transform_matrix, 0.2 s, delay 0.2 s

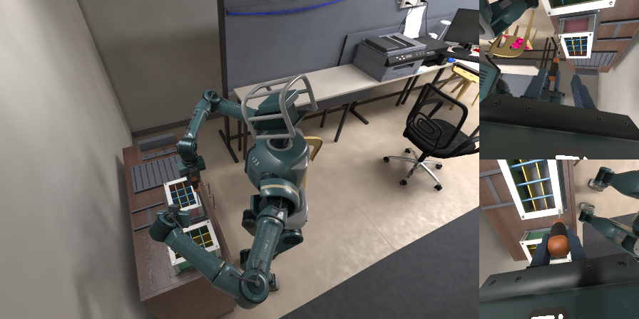R 391 51 1085, 0 2 -100, -87 -49 -1, 29. L 390 258 1160, 1 -71 -71, 100 1 0, 46. Base. Camera 141 758 1975, 4 -69 -72, -100 -6 -1
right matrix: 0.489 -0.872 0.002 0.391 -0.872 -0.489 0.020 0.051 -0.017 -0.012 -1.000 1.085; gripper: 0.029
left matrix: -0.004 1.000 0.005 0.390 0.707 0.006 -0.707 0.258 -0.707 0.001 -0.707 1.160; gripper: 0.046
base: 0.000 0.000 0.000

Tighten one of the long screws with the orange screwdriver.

right matrix: 0.988 -0.151 -0.014 0.391 -0.151 -0.988 0.013 0.051 -0.016 -0.011 -1.000 1.090; gripper: 0.000
left matrix: -0.003 1.000 0.005 0.389 0.707 0.006 -0.707 0.258 -0.707 0.002 -0.707 1.160
